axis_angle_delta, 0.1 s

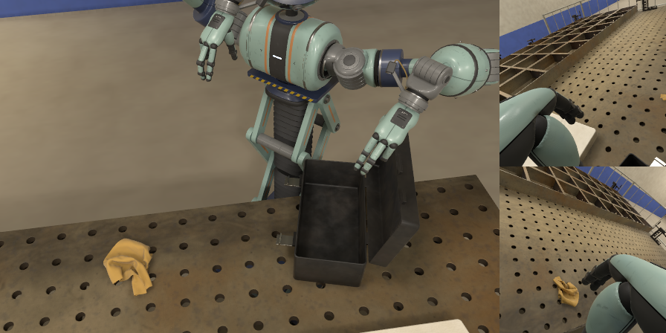R 384 -2 535, 0 0 -100, 100 0 0, 96, tips 15 -12 123, 24 105 124, 6 106 125, -10 40 67. L 387 454 464, 8 -27 -96, -99 -11 -5, 96, tips 15 12 123, 24 -105 124, 6 -106 125, -10 -40 66. Camera 1162 731 1212, -54 -45 -71, -61 79 -4

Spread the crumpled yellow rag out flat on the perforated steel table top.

right position: 0.0 0.0 0.0; rotation: -0.66 -0.75 0.02 0.1; thumb: 0.0 0.0 0.0; index: 0.0 0.0 0.0; middle: -0.1 0.0 0.0; ring: 0.0 0.0 0.0
left position: 3.2 -0.2 -3.6; rotation: -1.00 -0.05 0.07 3.5; thumb: 0.0 0.0 0.0; index: 0.0 0.0 0.0; middle: 0.0 0.0 0.0; ring: 0.0 0.0 0.0
